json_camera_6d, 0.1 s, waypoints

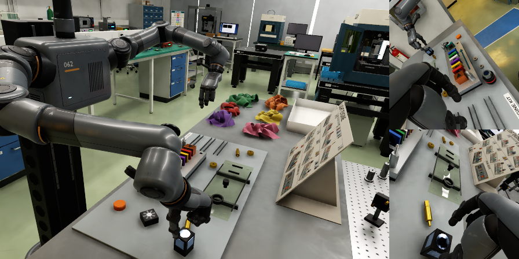R -18 226 629, -8 91 40, 70 -24 67, 29, tips 17 15 123, 26 78 125, 6 44 74, -13 40 66. L 46 -109 1145, -8 91 40, 28 -36 89, 12, tips 17 -26 124, 25 -66 125, 6 -44 75, -13 -40 67. Base. Camera 545, 7 -91 -40
{"right": {"position": [-0.018, 0.226, 0.629], "rotation": [-0.706, -0.333, 0.626, 0.705, -0.235, 0.670], "gripper": 0.029, "thumb": [0.017, 0.015, 0.123], "index": [0.026, 0.078, 0.125], "middle": [0.006, 0.044, 0.074], "ring": [-0.013, 0.040, 0.066]}, "left": {"position": [0.046, -0.109, 1.145], "rotation": [-0.956, -0.180, 0.231, 0.283, -0.364, 0.887], "gripper": 0.012, "thumb": [0.017, -0.026, 0.124], "index": [0.025, -0.066, 0.125], "middle": [0.006, -0.044, 0.075], "ring": [-0.013, -0.040, 0.067]}, "base": [0.000, 0.000, 0.000]}

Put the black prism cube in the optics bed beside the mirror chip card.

{"right": {"position": [-0.019, 0.241, 0.637], "rotation": [-0.706, -0.333, 0.626, 0.705, -0.235, 0.670], "gripper": 0.029, "thumb": [0.017, 0.016, 0.123], "index": [0.026, 0.077, 0.125], "middle": [0.006, 0.044, 0.074], "ring": [-0.013, 0.040, 0.066]}, "left": {"position": [0.045, -0.109, 1.144], "rotation": [-0.956, -0.180, 0.231, 0.283, -0.364, 0.887], "gripper": 0.011, "thumb": [0.017, -0.026, 0.124], "index": [0.026, -0.065, 0.125], "middle": [0.006, -0.044, 0.075], "ring": [-0.013, -0.040, 0.067]}, "base": [0.000, 0.000, 0.000]}
